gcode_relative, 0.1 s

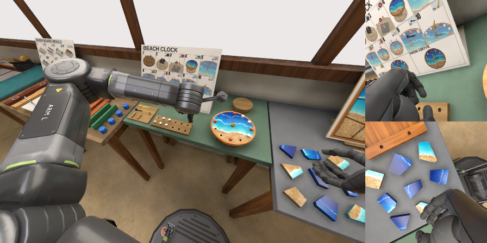R 435 -271 900, 71 34 -61, -55 -26 -79, 20, tips 15 30 125, 21 65 125, 4 65 125, -13 65 121, -27 67 109. L 504 166 858, 4 2 -100, -87 -50 -5, 7, tips 18 -31 106, 18 -63 108, 6 -44 74, -10 -40 66, -21 -39 59. Base. Camera 158 31 1254, 59 29 -75, 37 -93 -7

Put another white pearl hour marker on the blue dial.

T1 G91 G1 X0.0 Y0.0 Z0.0 A0.0 B0.0 C0.0 S20.6
T2 G91 G1 X0.1 Y22.0 Z-4.4 A-0.2 B0.0 C0.3 S6.9
